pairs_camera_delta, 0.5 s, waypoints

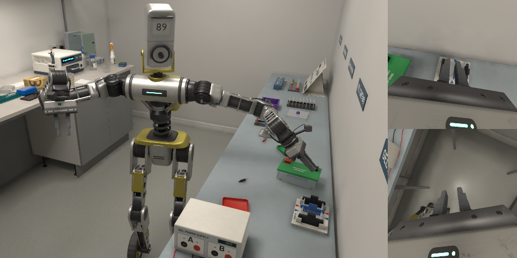R -493 15 1193, 11 99 -1, -95 10 -30, 24. L 463 149 1231, 65 76 1, -41 36 -84, 12. Base. Camera 833, 3 -91 -41

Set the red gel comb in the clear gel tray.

R: position x=+0 y=-1 z=+0 rotation rx=-0.1 ry=+0.0 rz=+0.0 | L: position x=+0 y=+0 z=+1 | base forward=-88 left=+0 turn_left=+0.1
